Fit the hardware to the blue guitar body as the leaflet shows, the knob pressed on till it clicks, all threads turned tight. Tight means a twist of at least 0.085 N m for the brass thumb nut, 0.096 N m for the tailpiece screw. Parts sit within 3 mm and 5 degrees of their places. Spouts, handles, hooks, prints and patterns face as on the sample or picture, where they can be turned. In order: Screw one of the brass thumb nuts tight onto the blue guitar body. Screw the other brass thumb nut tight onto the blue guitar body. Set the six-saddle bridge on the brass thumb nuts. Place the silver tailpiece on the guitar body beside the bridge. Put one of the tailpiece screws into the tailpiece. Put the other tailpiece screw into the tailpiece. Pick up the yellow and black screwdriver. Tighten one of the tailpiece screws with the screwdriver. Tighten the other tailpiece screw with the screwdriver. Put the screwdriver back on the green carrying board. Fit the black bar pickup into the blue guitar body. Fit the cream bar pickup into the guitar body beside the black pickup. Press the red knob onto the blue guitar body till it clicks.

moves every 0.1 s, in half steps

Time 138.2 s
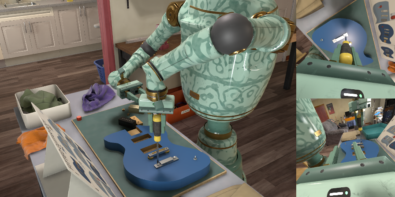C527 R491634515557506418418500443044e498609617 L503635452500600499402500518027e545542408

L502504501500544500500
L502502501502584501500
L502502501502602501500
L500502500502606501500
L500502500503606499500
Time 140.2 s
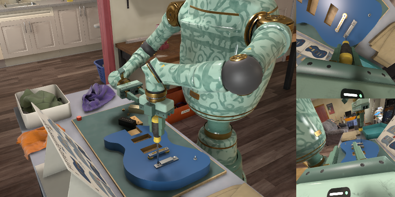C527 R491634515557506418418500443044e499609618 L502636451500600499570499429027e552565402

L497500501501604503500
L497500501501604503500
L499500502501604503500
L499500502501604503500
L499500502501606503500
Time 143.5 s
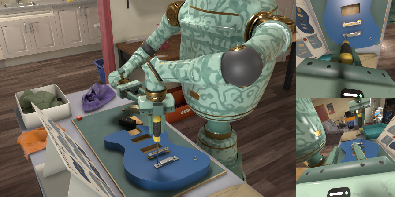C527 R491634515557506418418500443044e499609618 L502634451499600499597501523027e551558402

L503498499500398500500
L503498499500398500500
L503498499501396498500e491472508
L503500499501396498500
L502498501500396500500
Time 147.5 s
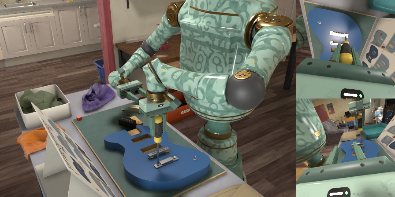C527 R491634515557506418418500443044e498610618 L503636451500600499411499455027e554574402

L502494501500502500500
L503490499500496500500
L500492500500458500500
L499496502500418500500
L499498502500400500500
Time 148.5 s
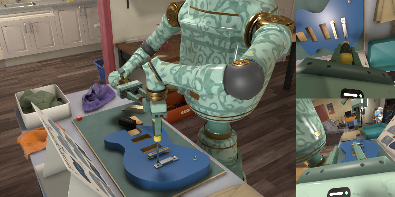C527 R491634515557506418418500443044e498610618 L503635452500600499520499402027e552566402

L500500500500396500500
L501498498500396500500
L501498498500396500500
L501498498501398498500e497474501
L501498498500398500500
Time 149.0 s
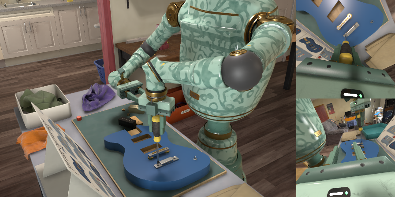C527 R491634515557506418418500443044e498609618 L502635451500600499593500464027e551560402

L500498500500396500500
L500500500500396500500
L501498498500396500500
L503498499500396500500
L503498499502396501500
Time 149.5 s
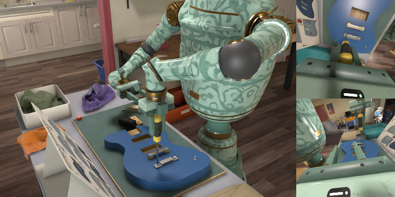C527 R491634515557506418418500443044e499609617 L502635451499600498581501559027e550554403

L503500499502398501500
L503500499501398498500
L501498498501396498500
L503498499500396500500
L502498501500396500500
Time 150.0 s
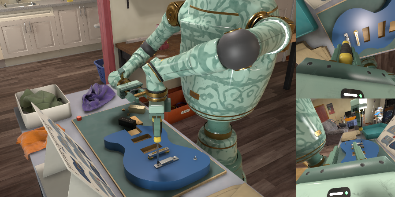C527 R491634515557506418418500443044e499609617 L503635451499600499494501600027e549549404

L502500501500404500500
L502502501500442500500
L502504501500480500500
L503506499
L501508498500508500500
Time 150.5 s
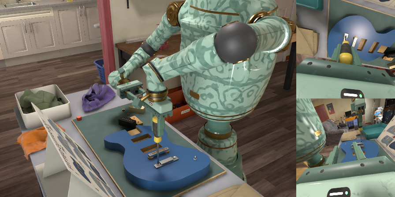C527 R491634515557506418418500443044e499609617 L503635451499600498450501587027e548546406

L500508500500544500500
L498508499500584500500
L498508499500602500500
L500508500500606500500
L500508500500606500500
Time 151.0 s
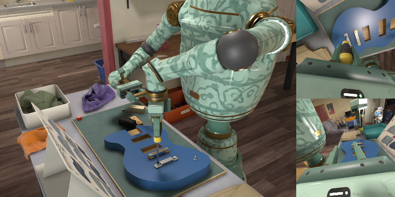C527 R491634515557506418418500443044e499609617 L503635451499600498520502598027e549551404

L500508500500606500500
L500508500500606500500
L500508500500606500500
L500508500500606500500
L502508501500606500500
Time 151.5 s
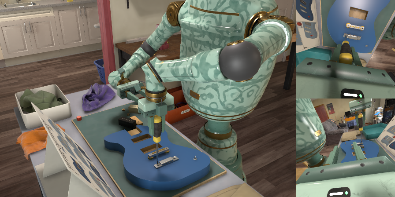C527 R491634515557506418418500443044e499609617 L502635451500600499593501537027e550557403

L502508501500606500500
L502508501500606500500
L503508499500606500500e504518498
L503508499500606500500
L503508499499606502500
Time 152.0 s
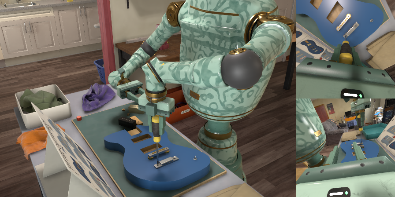C527 R491634515557506418418500443044e498610618 L502635452500600499582500442027e551561402

L503508499499606502500
L501508498499604502500
L501508498499604502500
L501508498499606502500
L501508498499606502500
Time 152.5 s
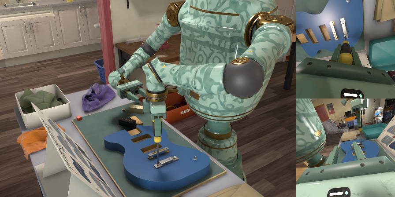C527 R491634515557506418418500443044e498610618 L503636452499600499497499400028e553567401

L502504501500604500500
L503504499500606500500
L503504499500606500500
L503504499500598500500
L501504498500560500500
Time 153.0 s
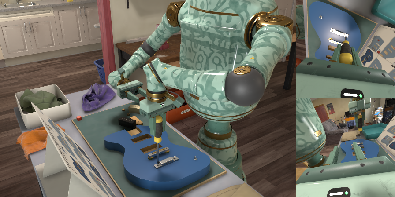C527 R491634515557506418418500443044e498610618 L503636452499600499415499447027e554572401

L501504498500520500500
L501504498500504500500
hold
hold
L500498500500502500500
L500492500500498500500
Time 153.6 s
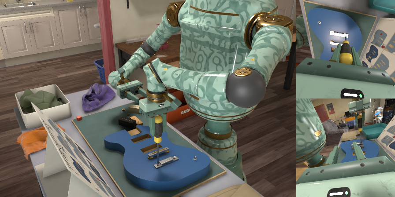C527 R491634515557506418418500443044e498610618 L503636451499600499411499455027e554572401

L500490500500460500500
L500494500500416500500
L499498502500398500500
L499500502500396500500
L499500502501396498500
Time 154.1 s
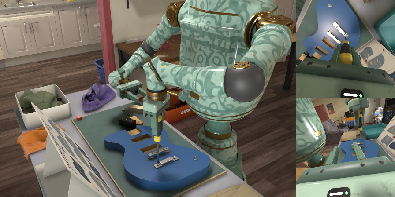C527 R491634515557506418418500443044e498610618 L503635452499600499463499407027e553568401

L500498500501396498500
L498498499500396500500
L498498499500396500500
L501498498500396500500
L500498500500396500500
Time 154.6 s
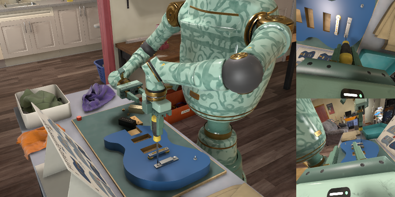C527 R491634515557506418418500443044e498610618 L502635451499600499558499419027e552563402

L500500500500396500500
L501500498500396500500
L501498498500396500500
L501498498501396498500
L501498498501396498500e492472507
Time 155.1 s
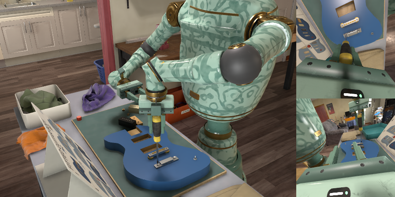C527 R491634515557506418418500443044e498610618 L502635451500600499600501505027e550557402

L501500498500402500500
L502502501500440500500
L502504501500480500500
L500506500
L500508500500508500500
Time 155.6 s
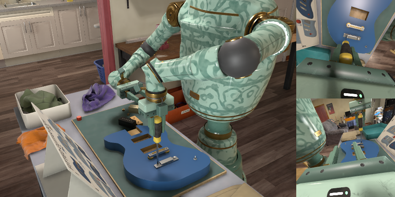C527 R491634515557506418418500443044e498610618 L502635451500600499587501550027e549554403

L500506500499544502500
L499504502501584503500
L499504502501602503500
L499504502501606503500
L499504502502606501500
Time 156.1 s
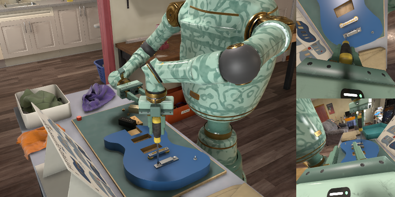C527 R491634515557506418418500443044e498610618 L502636451500600498598500480027e550558403

L499504502502606501500
L501504503501606503500
L502502501501604503500
L502502501502604501500
L502502501500606500500
